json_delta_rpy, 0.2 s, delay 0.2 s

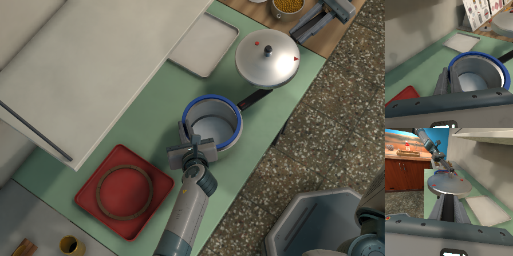R 529 -267 1031, 25 89 -38, 96 -27 0, 28. L 640 146 969, 64 -54 -55, -65 -76 0, 8. Base. Camera 263 538 2251, 25 -29 -92, -79 -61 -3

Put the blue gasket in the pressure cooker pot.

{"right": {"grip": 0.01}, "left": {"position": {"x": -0.7, "y": -0.7, "z": -7.9}, "grip": 0.00}}
